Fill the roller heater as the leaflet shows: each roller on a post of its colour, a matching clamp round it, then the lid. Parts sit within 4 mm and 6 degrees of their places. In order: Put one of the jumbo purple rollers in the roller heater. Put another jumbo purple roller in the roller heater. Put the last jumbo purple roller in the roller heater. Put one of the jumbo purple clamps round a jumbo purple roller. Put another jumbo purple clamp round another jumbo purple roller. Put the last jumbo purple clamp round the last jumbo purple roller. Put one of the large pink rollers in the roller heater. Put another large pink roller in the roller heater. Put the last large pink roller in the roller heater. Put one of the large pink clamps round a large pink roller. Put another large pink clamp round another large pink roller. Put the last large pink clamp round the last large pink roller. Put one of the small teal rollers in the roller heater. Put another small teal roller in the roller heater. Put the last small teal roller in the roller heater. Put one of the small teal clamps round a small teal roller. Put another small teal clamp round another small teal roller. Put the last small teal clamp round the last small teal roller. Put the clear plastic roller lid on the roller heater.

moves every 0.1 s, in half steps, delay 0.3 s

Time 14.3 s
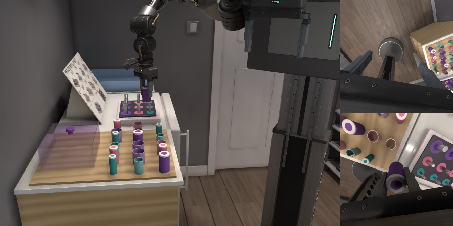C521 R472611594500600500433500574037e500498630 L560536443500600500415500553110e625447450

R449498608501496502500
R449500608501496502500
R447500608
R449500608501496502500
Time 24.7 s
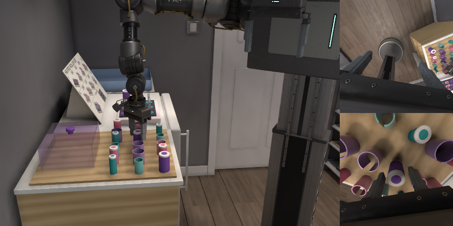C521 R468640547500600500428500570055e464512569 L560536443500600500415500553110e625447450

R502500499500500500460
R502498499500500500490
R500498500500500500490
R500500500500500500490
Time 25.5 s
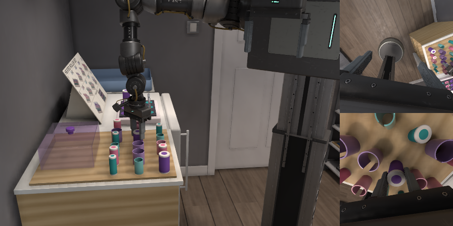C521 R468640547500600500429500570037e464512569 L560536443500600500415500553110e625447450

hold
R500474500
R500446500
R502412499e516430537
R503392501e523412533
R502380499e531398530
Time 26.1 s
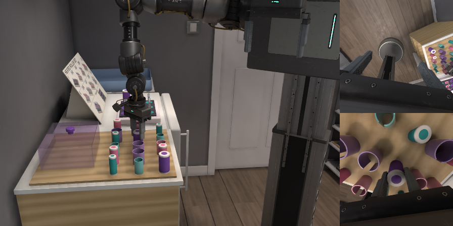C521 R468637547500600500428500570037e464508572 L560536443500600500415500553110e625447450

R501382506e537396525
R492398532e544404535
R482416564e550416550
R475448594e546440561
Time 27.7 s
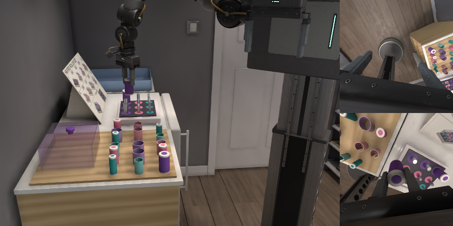C521 R452602609500600500428500570037e486477602 L560536443500600500415500553110e625447450

R474514601
R482526569
R490534537
R497526514
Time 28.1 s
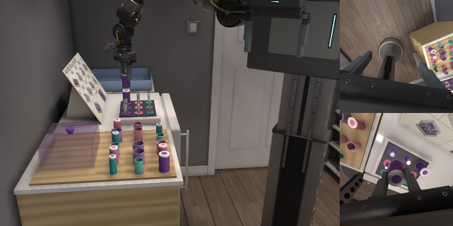C521 R447603628500600500428500570037e485484608 L560536443500600500415500553110e625447450

hold
hold
hold
hold
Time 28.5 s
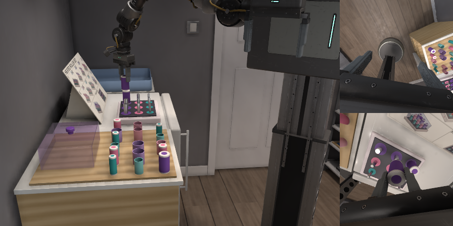C521 R445608636500600500428500570037e484490610 L560536443500600500415500553110e625447450

hold
R500518500
R499532498
R501528497
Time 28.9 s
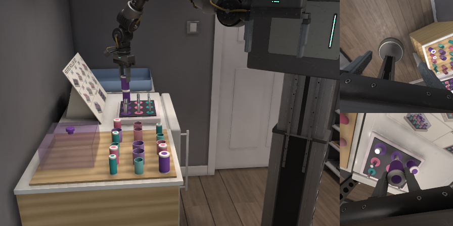C521 R446608636500600500428500570037e484490610 L560536443500600500415500553110e625447450

hold
hold
hold
hold
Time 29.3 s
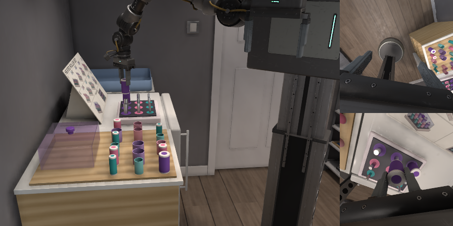C521 R445612635500600500428500570037e483494611 L560536443500600500415500553110e625447450

R500500500
R500508500
R501522502
R501530502
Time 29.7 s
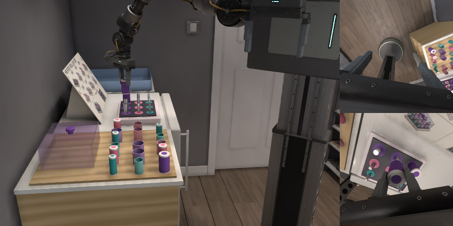C521 R446612635500600500428500570037e483494611 L560536443500600500415500553110e625447450

R502532499
R502528499
R502528499
R500534500
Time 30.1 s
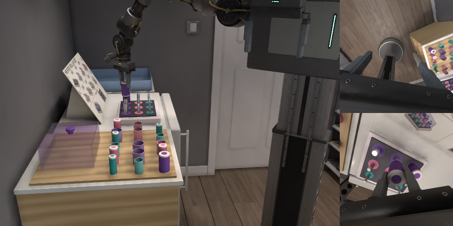C521 R445617636500600500428500570037e482498611 L560536443500600500415500553110e625447450

R500552500
R500558500
R500546500
R500526500
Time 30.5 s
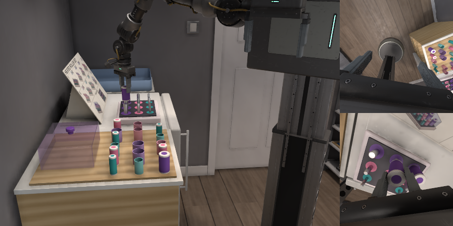C521 R446625636500600500428500570037e480505612 L560536443500600500415500553110e625447450

hold
hold
hold
hold
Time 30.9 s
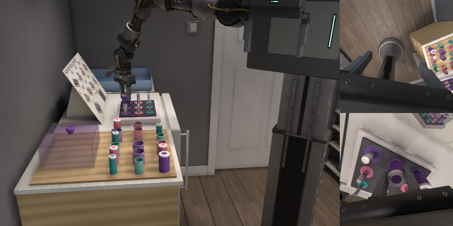C521 R445631636500600500428500570037e479510612 L560536443500600500415500553110e625447450

R500500500498500501518
hold
R500500500500500500500
hold
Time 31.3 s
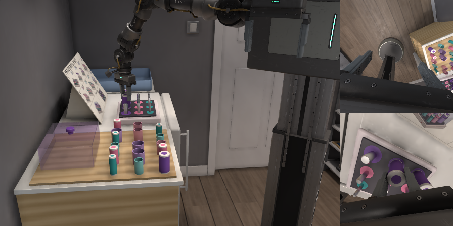C521 R446631636500600500428500570037e479510612 L560536443500600500415500553110e625447450

R500500500
hold
hold
hold
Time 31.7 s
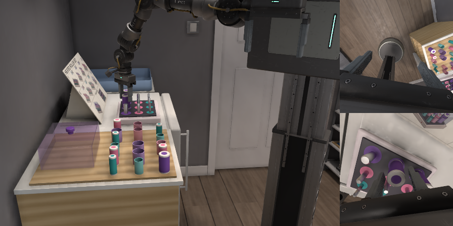C521 R446632635500600500428500570055e479511612 L560536443500600500415500553110e625447450

R502472499
R504446494
R513428470
R525432437
R534452409
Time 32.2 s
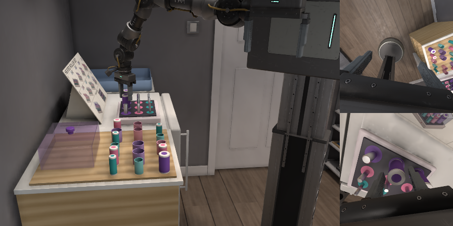C521 R446627635500600500429500570055e480506612 L560536443500600500415500553110e625447450

R540480393
R544500385e498472481
R544506385
R544506387
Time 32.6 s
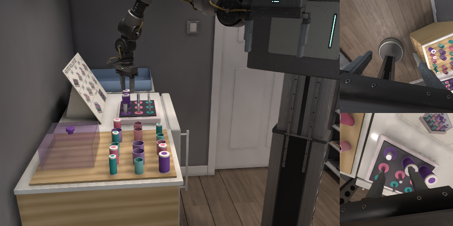C521 R453617617499600500428499570055e483492610 L560536443500600500415500553110e625447450

R544504387
R544504387
R545506382
R545506384
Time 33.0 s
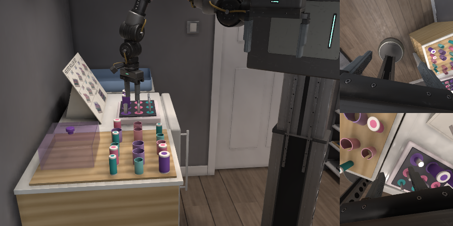C521 R460618597500600500429500570055e482490607 L560536443500600500415500553110e625447450

R542504388
R544506385
R544506385
R544506387
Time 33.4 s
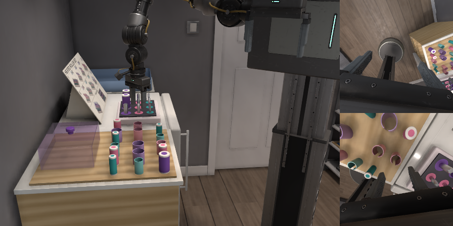C521 R468619574500600500429500570055e478497605 L560536443500600500415500553110e625447450

R543506389
R533504411
R524502435
R520502450e494584466
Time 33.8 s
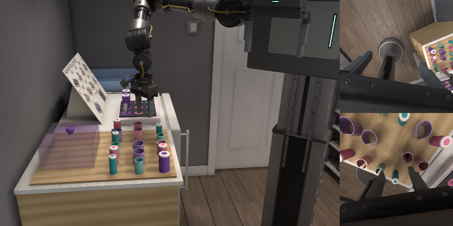C521 R477621552500600500429500570055e474520604 L560536443500600500415500553110e625447450

R520504452e487550455
R520504450e480520445
R521502447e477504438
R521502443e476498434
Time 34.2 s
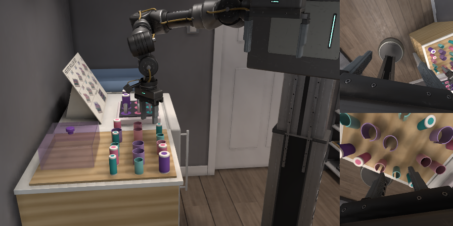C521 R481621540500600500429500570055e472539597 L560536443500600500415500553110e625447450

R522502440e478502431
R525502432e480506419
R533502416e480504395
R540506397e483502372
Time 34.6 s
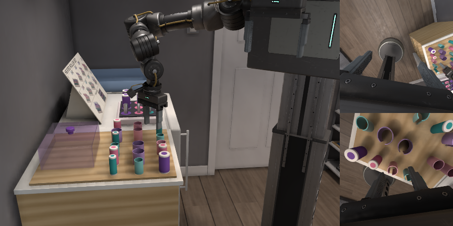C521 R486622527500600500429500570055e468540584 L560536443500600500415500553110e625447450

R542512392e490496367
R537522405e497492383
R526530434e503496416
R513528466e502498455
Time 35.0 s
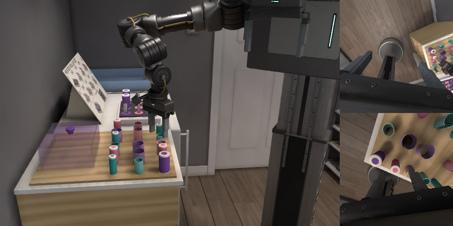C521 R492623510500600500429500570055e464540561 L560536443500600500415500553110e625447450

R506518489
hold
hold
hold
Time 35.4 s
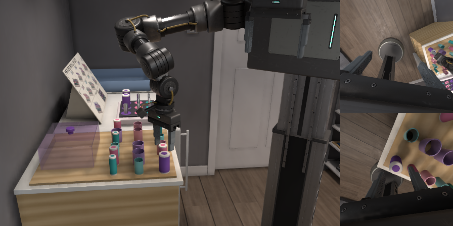C521 R495628501500600500429500570055e465540549 L560536443500600500415500553110e625447450

hold
hold
R500520500e501504497
R498544501e504514494
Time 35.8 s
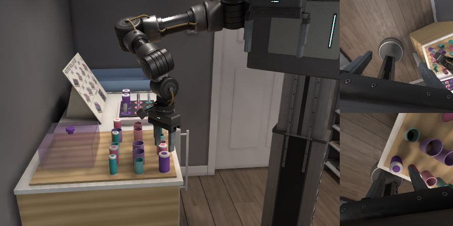C521 R495628501500600500429500570055e465540549 L560536443500600500415500553110e625447450

R500564500
R500568500
R502556499
R500538500498500501460
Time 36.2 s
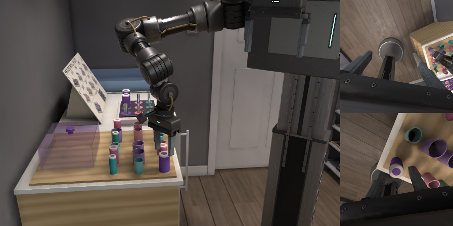C521 R495636501500600500429500570055e466543548 L560536443500600500415500553110e625447450

R500518500498500501460
R501508502500500500460
R502504499500500500460
hold
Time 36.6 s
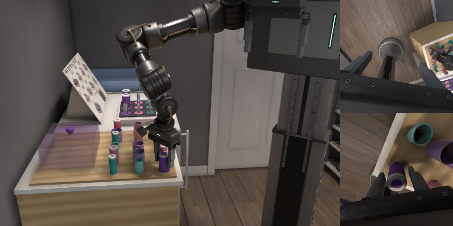C521 R495644501500600500428500570041e467548547 L560536443500600500415500553110e625447450

hold
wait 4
R501476502
R501446502
R500410500e486446504
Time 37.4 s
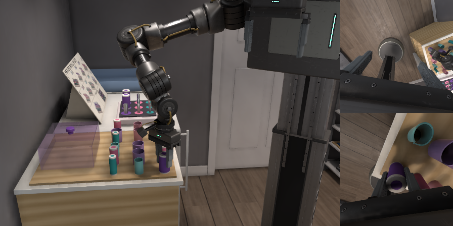C521 R495644501500600500428500570037e467548547 L560536443500600500415500553110e625447450

R501388502e484420498
R498378510e484398503
R489384525e486388519
R477414556e489404559 Le499500498
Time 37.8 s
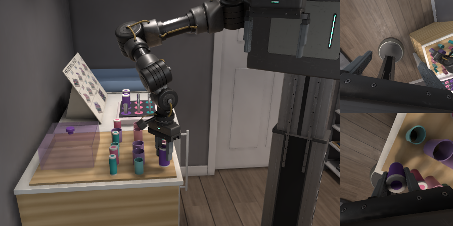C521 R495632501500600499428500570037e465538548 L560536443500600500415500553110e625447450

R462446589e494438605
R457476611
R453490617
R451498617
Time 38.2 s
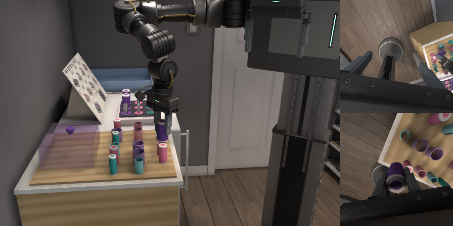C521 R492612508499600499428500570037e463520560 L560536443500600500415500553110e625447449

R451500613
R453500612
R453500612
R454500614
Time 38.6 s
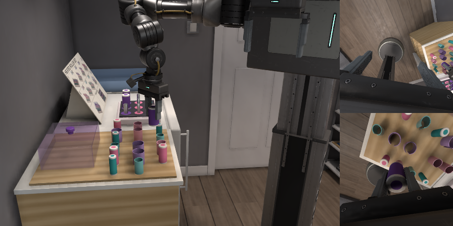C521 R483610531500600499428501570037e467522589 L560536444500600500415500553110e625447449

R452500615
R454500614e566496596 Le500502500
R452500615e562478582
R452500615e557458565 Le499500498
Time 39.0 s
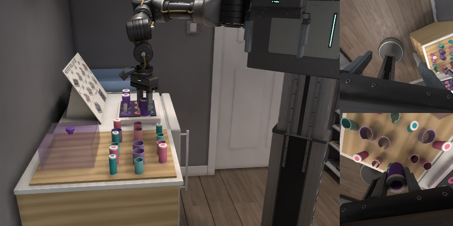C521 R474611554500600499428501570037e480524613 L560536443500600500415500553110e625447449

R453498612e551454552
R451498613e544466542
R451498613e542482536 Le501500506
R451500613e534488529
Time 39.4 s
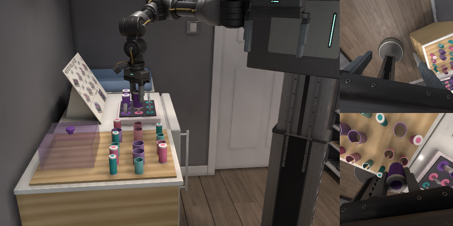C521 R464611577500600500428501570037e492518627 L560536443500600500415500553110e625447449

R454502614e527492521
R454504610e516494512
R459514601
R471526569
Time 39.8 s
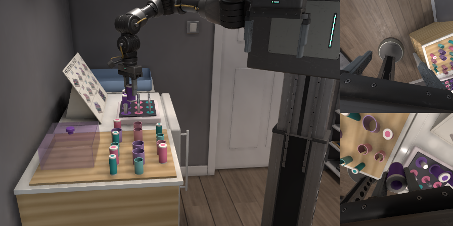C521 R454611602500600499428501570037e499515633 L560536443500600500415500553110e625446450

R485534540
R493524514
R497510503
hold
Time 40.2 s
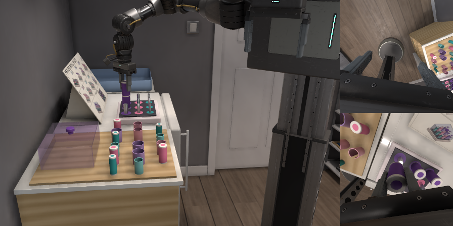C521 R448614617500600499428500570037e499515633 L560536443500600500415500553110e625447450

hold
hold
hold
R500512500
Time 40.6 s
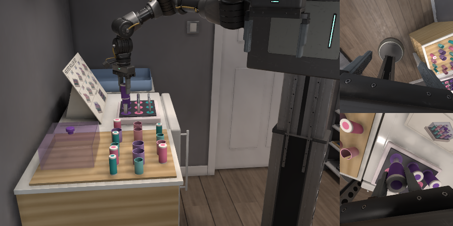C521 R447617618500600500428500570037e498516633 L560536443500600500415500553110e625447450

R499526498
R501532497
R499530498
R500528500
